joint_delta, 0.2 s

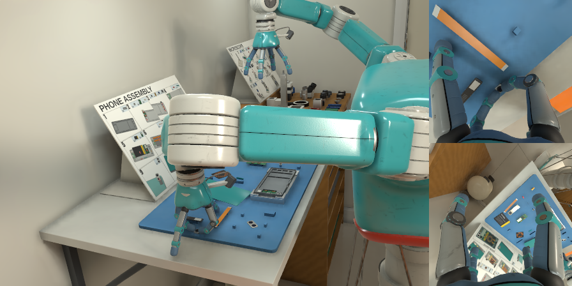R joints 111 77 -75 97 116 -106 -41, 436 -311 268, 0 0 -100, 1 100 0, 126, tips 0 -73 123, 72 0 123, 0 72 123, -72 0 123. L joints 98 64 -99 109 -81 68 -124, 451 243 10, 0 0 -100, -100 9 0, 8, tips 0 11 111, 92 0 112, 0 -10 111, -91 0 113. Torso joints 340. Base. Camera 83 892 480, 40 -85 -33, -91 -39 -9

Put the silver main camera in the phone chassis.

L504503503502504505499497t500499499i498500502m500502499r500500500 B500500500
